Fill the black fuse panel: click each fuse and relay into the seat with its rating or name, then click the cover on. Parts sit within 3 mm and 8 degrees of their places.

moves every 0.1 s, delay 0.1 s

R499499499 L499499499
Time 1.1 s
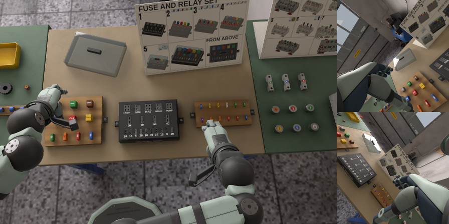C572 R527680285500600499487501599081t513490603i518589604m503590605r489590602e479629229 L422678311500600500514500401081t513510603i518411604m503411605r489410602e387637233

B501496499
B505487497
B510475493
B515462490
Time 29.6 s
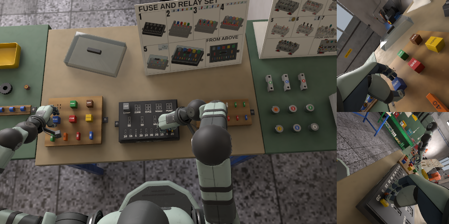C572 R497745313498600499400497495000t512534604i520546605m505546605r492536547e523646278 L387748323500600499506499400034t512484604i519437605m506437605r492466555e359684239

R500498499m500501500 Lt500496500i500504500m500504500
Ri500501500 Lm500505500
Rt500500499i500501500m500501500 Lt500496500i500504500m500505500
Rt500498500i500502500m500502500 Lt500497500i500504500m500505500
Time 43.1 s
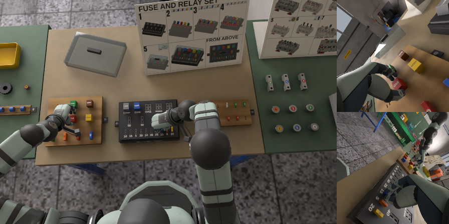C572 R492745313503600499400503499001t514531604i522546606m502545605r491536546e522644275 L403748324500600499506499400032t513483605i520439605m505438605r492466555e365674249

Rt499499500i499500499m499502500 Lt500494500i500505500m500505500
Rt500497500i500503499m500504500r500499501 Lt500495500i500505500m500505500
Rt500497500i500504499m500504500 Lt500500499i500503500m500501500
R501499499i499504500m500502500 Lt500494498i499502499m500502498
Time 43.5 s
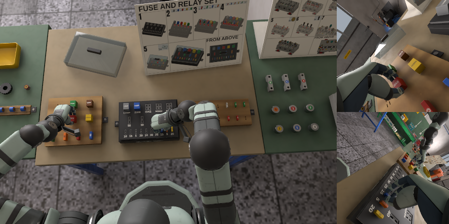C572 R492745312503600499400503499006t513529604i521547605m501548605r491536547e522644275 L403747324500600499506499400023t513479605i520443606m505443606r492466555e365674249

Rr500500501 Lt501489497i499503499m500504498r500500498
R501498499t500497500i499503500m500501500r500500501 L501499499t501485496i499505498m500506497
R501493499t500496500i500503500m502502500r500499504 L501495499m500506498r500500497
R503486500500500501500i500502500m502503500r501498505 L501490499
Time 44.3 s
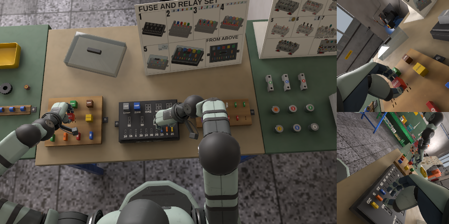C572 R497736315501600499400501498015t513525604i520552605m504552605r492534554e526641272 L403739324501600500506500400022t513478604i520443605m505443605r492466551e366671247

R549498519500499502500 L533474505
R550499519500499502500 L545485507r500499498
R548499518500499502500 L551494507
R548499518500500502500 L552498506
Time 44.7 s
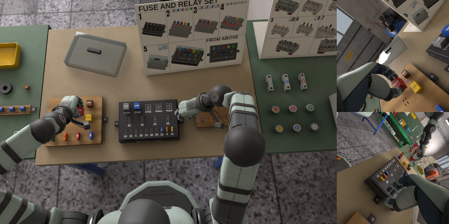C572 R518736323498600499400498497014t513526604i520552605m505553605r492534555e540644277 L418730327500600500506500400021t513478604i520443605m505443605r492466549e374661253

R548499518500500502500 L552499506r500499499
R549499518500499502500 L552500507e542487531
R549499519 L552500507e543490529
R548501519500499501500 L551500507e545492526
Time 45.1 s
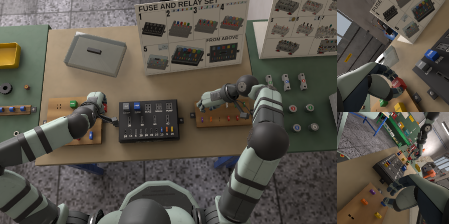C572 R538736331495600499400495496014t513526604i520552605m505553605r492534555e556650281 L440730330500600500506500400021t513478604i520443605m505443605r492465548e391653266

R543506517500499502500 L550499507e546494522
R538511515 L550499507e547498520
R526517509501500501500 L549501506
R513519504501500501500 L546503506
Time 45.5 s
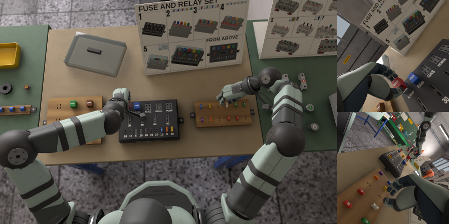C572 R556739338493600498400493495014t513526604i520552605m505553605r492534555e572664284 L462730334500600500506500400021t513478604i520443605m505443605r492465548e411650275

R503512501 L537508504
R499504500 L527513503
R498499499 L515516502
L506514500
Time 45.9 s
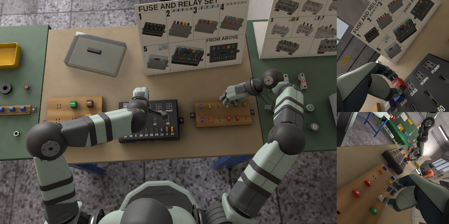C572 R558744339492600499400492495014t513526604i520552605m505553605r492534555e575669285 L476734336500600500506500400021t513478604i520443605m505443605r492465548e427652280

L501508499
hold
hold
hold
hold
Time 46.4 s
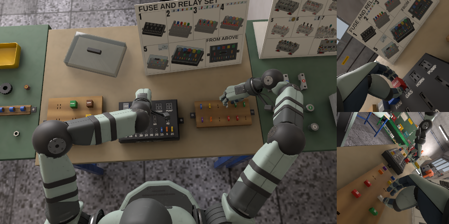C572 R558744339492600499400492495014t513526604i520552605m505553605r492534555e575669285 L477737336500600500506500400021t513478604i520443605m505443605r492465548e429654282

hold
R497499498 L497499499
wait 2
R498499498 L499500498
hold
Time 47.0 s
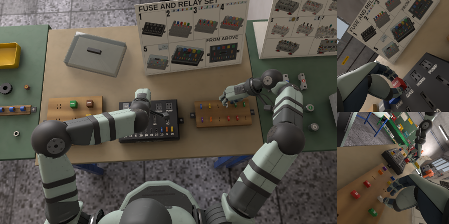C572 R558744339492600499400492495014t513526604i520552605m505553605r492534555e574669285 L477737336500600500506500400021t513478604i520443605m505443605r492465548e429654282

Li500507498r500499499
R499501499 L499501498501500499500t501480494i499510497m499509497
R499503499 L499503498502500497500t502477492i499512496m499511496
R499505499 L499505498502500497500
R499506499 L499506498m500511496
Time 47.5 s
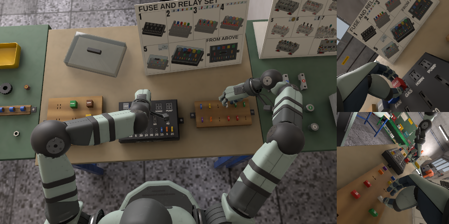C572 R558745339492600499400492495014t513526604i520552605m505553605r492534555e574669286 L477738336502600501506501400021t512477604i520444605m505444605r492464547e428654282

R499506499 L499507499t502477492
R499505498 L499508498
R499505499500500500500 L499509497
R499506499 L499510497
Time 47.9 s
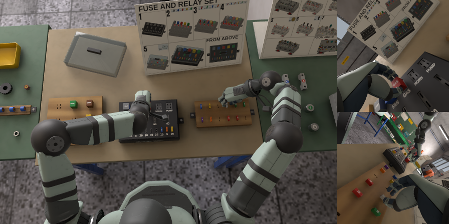C572 R558747339492600499400492495014t513526604i520552605m505553605r492534555e574671287 L477740336503600503506502400020t512477604i520444605m505444605r492464547e428655283

R499506499 L499511497
R499506499 L499512497
R499504499 L499512497
hold
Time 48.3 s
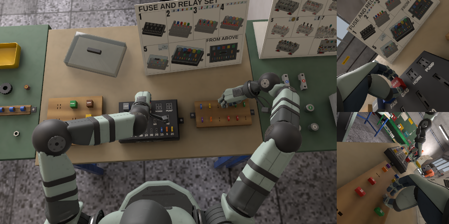C572 R558750338492600499400492495014t513526604i520552605m505553605r492534555e574672287 L477742336503600504506503400020t512477604i520444605m505444604r492464547e428656284

hold
R499499500 L499502498t502479493i498510498
Rt500501500i500499500m500499500 L499498499t501490498i499505499m500505499
R500499500t500504500i500495500m500496500 L499497499t500501500i500501500m500501500
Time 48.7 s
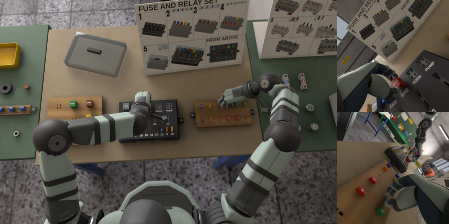C572 R558751339492600499400492495014t513526604i520552605m505553605r492534555e574673288 L477742336503600503506503400020t512476604i520443605m505443605r492464547e428656284

Li501500500m500499500
Rt500504500i499495500m500496500 Li500499500
Rt500504500i499495500m500495500 Lt500500499m500499500
Rt500504500i500495500 Lt500501500i500498500m500498500
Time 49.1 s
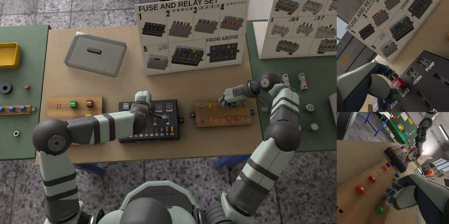C572 R558751339492600499400492495006t513530604i520548605m505549605r492534555e574673287 L477742336503600502506502400024t512479604i521442605m505442605r492464547e428656284

Rt500502500i500495500m500495500 Lt500503500i500497499m500497499
Rt500502499i500498499m500499499 Li500497499
Rt500507497i499497498m500498498r500500499 Lt500503500i500498500m500499500r500501502
Rt501510497m500498498r500500497 Lr500501504
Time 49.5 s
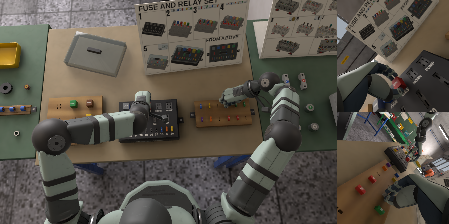C572 R558750339492600499400492495002t513530605i520544606m505546606r492534555e574673287 L477742336503600502506502400029t512481604i520439605m505439604r492464547e428655284

R499499498 L499499499t500503500i500499500m500499500r500501504
R499495498i499496499m500496499 L499493499m500498500r500501505
R498490498i498495498r500500498 L497487498r500501504
R498482498r500500498 L487485496r500501504e486495495
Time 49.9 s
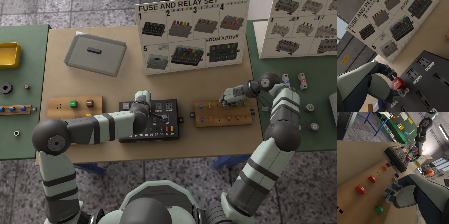C572 R558750339492600498400492495001t513532604i520546606m505547605r492534553e574672287 L477741336503600502506502400033t512483604i520438605m505438605r492465551e428655283

R496476497 L475487494e475495494
R488469495r500500498 L462492492500500501500e466496491
R479467491 L454496491499500501500
R467476486 L451499490
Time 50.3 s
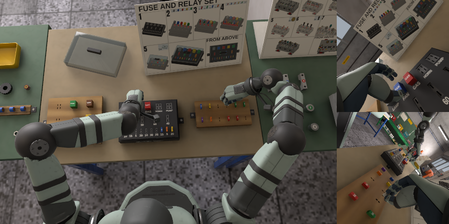C572 R556741338492600499400492495001t513532604i519545605m505546605r492534550e573666285 L468736334502600502506502400034t512484604i520438605m505437605r492466555e418652280

R457488482r500501498 L451499490
R452496480 L451500490
R452499480 L452500490499500501500
R452500480 L452499490
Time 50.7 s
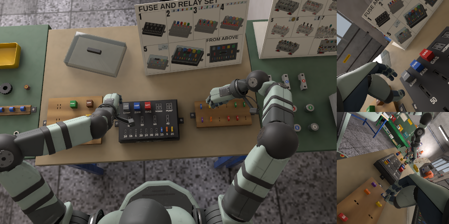C572 R540734332492600499400492495001t513532604i519545605m505546605r492535548e561654282 L447736330502600501506501400034t512484604i520438605m505437605r492466555e400653272

R453499480r500501499 L453500490e459514476
R452499480 L456502491500500501500e461518478
R451500480 L459506492499500501500
R452501481 L469511494
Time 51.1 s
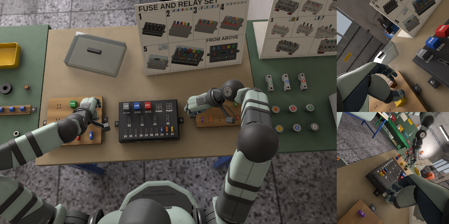C572 R519734324492600499400492495001t513532604i519545605m505546605r492536547e547646279 L428736326501600500506500400034t512484604i520438605m505437605r492466555e382658262

R454501481 L482514496
R455501481 L493510498
R457503482
R465509485 L501499499
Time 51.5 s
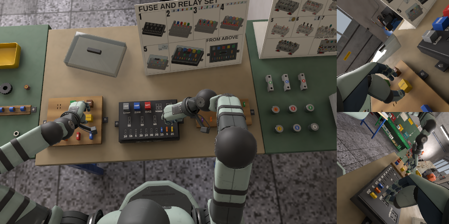C572 R499734317492600499400492495001t513532604i519545605m505546605r492536547e534642275 L418741324501600499506499400034t512484604i520438605m505437605r492466555e375664258

R474514489
R485515493
R494514496
R499508498
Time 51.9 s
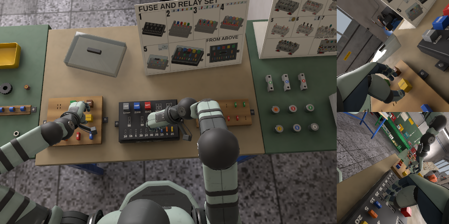C572 R487739312492600499400492495001t513532604i519545605m505546605r492536547e525643276 L418741324501600499506499400034t512484604i520438605m505437605r492466555e375664258

hold
hold
Ri500496499m499496498
hold
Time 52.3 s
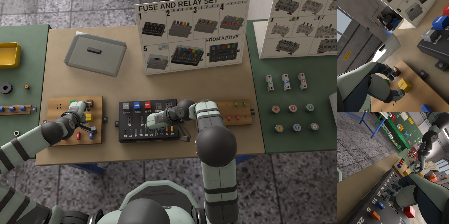C572 R486742312492600499400492495001t513532604i519545605m505546605r492536547e525644277 L418741324501600499506499400034t512484604i520438605m505437605r492466555e375664258

R502500500 L502499499
R503500500 L503499499
hold
hold
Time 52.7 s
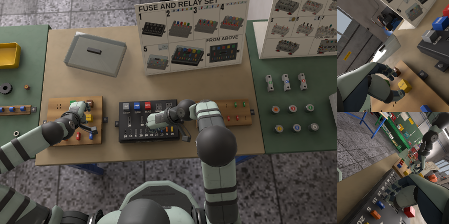C572 R487742312492600499400492495001t513532604i520545606m505546605r492536547e525644277 L419741325501600499506499400034t512484604i520438605m505437605r492466555e375663258

hold
R501500500500500499500 L500502499
R501502500t502513495i498493497m500494496 L500504500
R500503500501499499500t502517493i498491496m500492495 L501505500
R501504499 L501505500
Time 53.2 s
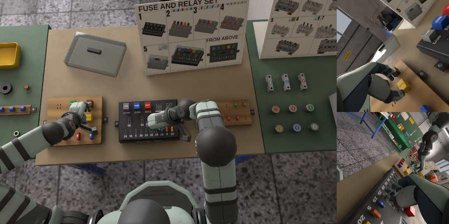C572 R487742312493600499400493495001t513532604i520545606m505546605r492536547e525644277 L419742325501600499506499400034t512484604i520438605m505437605r492466555e375664258

R501505499500500497500t502517493m500492496 L501505499
R502506499500500496500i497491497 L500505499
R501505499500500496500 L500503499
hold
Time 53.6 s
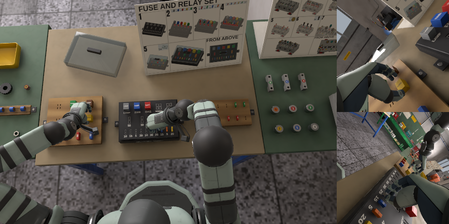C572 R487743312496600499400496494000t513533604i521545605m506545604r492536547e523645277 L419744325501600499506499400034t512484604i520438605m505437605r492466555e375665259

hold
R503503499
hold
hold
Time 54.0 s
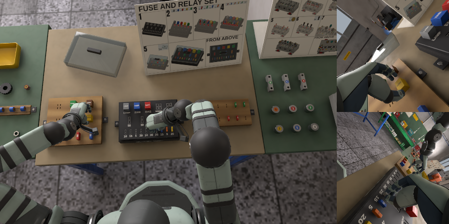C572 R487744312498600500400498494000t513533604i520545606m506545604r492536547e522645277 L419745325501600499506499400034t512484604i520438605m505437605r492466555e375665259

R502505499500500498500t503521491i497488495m498491496 L501502499
R503507499500500497500t503522490i497488494 L501504499
R503509499 L501506499
R504510499 L501506500
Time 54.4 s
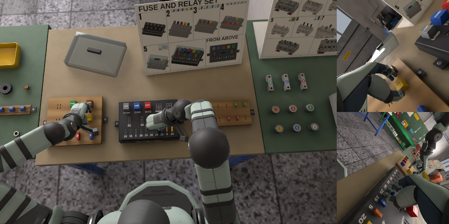C572 R487744312500600500400500494000t513533604i520545606m504545604r492536547e521645276 L419746325501600499506499400034t512484604i520438605m505437605r492466555e375665260

R504509499i497488495
L502500500
hold
hold
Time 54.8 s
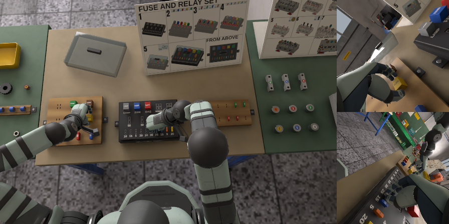C572 R487745312500600500400500493000t513533604i519545605m504545604r492536547e521645277 L418747325501600499506499400034t512484604i520438605m505437605r492466555e375666261

hold
R504507499500501498500
hold
L502499501
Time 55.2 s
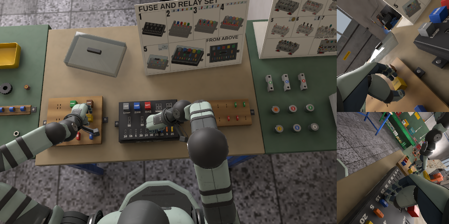C572 R487745312500600500400500494000t513533604i519545605m504545604r492536547e521645277 L419747325501600499506499400034t512484604i520438605m505437605r492466555e375666261

hold
hold
hold
R502502500t502516493i499491496m501492496
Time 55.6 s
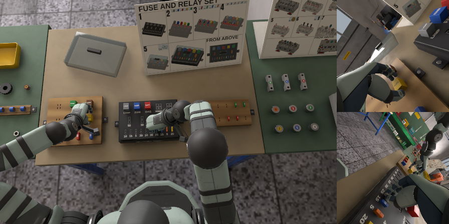C572 R487745312500600500400500494000t513533604i519545605m504545604r492536547e520645276 L419747325501600499506499400034t512484604i520438605m505437605r492466555e375666261

R501498500t501506498i500497499m500497499 Lt500499500m500501500
Rt500499500i499500500m499500500 Lt500495500i499504500m500504500
R501498499500500500500i499501500m499501500
Lm500504500
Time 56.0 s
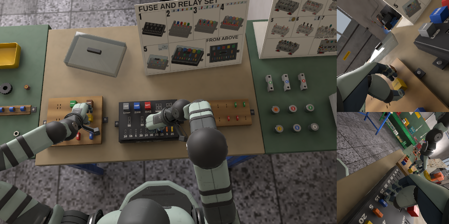C572 R487744312501600500400501494002t513531604i519546606m503546605r492536547e520645276 L419747325501600499506499400030t512482604i520439605m505439605r492466555e375666261

Rt500500499i500501500m500501500 Lt500497500i500503500m500504500
Rt500498500i500502500m500502500 Lt500497500i500503500m500504500
Ri500502499m500502499 Lt500501500m500504500
Li500503500m500499500
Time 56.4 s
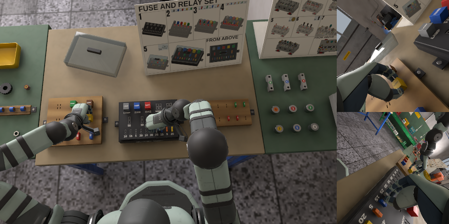C572 R487744312501600500400501494005t513530604i519548606m503548605r492536547e520644276 L419747325501600499506499400024t512480604i520443605m505443605r492466555e375666261

Ri500502500m501501500r500499503 Lt501496499i500499500m500501499
Rm501501501r500498505 Lt501490498i500501500m500502499r500500498
Rm501501501r500498506 Lt501485497i500503499m500506498
Ri501501500m501501500r500499505 Lt501488498i499505499r500500497
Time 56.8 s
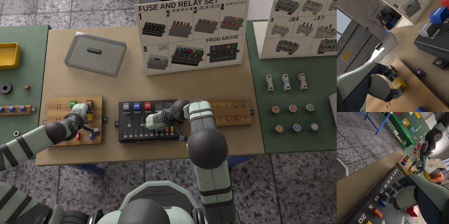C572 R487744312501600500400501494008t513529604i519550605m504550605r492534550e520644276 L419747325501600499506499400023t513478604i520443605m505443605r492466554e375666261

R501499499t500498500i501502500m501502500r500500504 Li499506498m500507498
R501493499t500497500m501503500 L501496499t501489497r500500498
R503485500i500502500 L501490499r500500498
R512480503500500501500 L501481499i500505499r500500498
